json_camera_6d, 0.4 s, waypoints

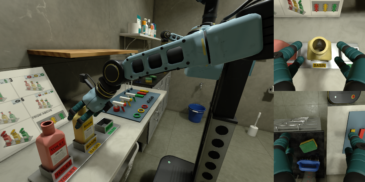R 233 -266 1127, -3 94 34, -43 29 -86, 112, tips 19 -66 131, 19 66 131, -19 66 131, -19 -66 131. L -184 86 440, -62 62 48, 39 -28 88, 68, tips 19 42 131, 19 -42 131, -19 -42 131, -19 42 131. Base. Camera 376, 4 -94 -34
{"right": {"position": [0.233, -0.266, 1.127], "rotation": [0.904, 0.172, -0.393, -0.427, 0.291, -0.856], "gripper": 0.112, "thumb": [0.019, -0.066, 0.131], "index": [0.019, 0.066, 0.131], "middle": [-0.019, 0.066, 0.131], "ring": [-0.019, -0.066, 0.131]}, "left": {"position": [-0.184, 0.086, 0.440], "rotation": [-0.677, -0.733, 0.066, 0.392, -0.284, 0.875], "gripper": 0.068, "thumb": [0.019, 0.042, 0.131], "index": [0.019, -0.042, 0.131], "middle": [-0.019, -0.042, 0.131], "ring": [-0.019, 0.042, 0.131]}, "base": [0.000, 0.000, 0.000]}

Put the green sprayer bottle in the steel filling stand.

{"right": {"position": [0.233, -0.266, 1.127], "rotation": [0.903, 0.173, -0.392, -0.427, 0.290, -0.856], "gripper": 0.112, "thumb": [0.019, -0.066, 0.131], "index": [0.019, 0.066, 0.131], "middle": [-0.019, 0.066, 0.131], "ring": [-0.019, -0.066, 0.131]}, "left": {"position": [-0.163, 0.010, 0.459], "rotation": [-0.679, -0.731, 0.064, 0.400, -0.296, 0.868], "gripper": 0.068, "thumb": [0.019, 0.043, 0.131], "index": [0.019, -0.042, 0.131], "middle": [-0.019, -0.042, 0.131], "ring": [-0.019, 0.042, 0.131]}, "base": [0.000, 0.000, 0.000]}
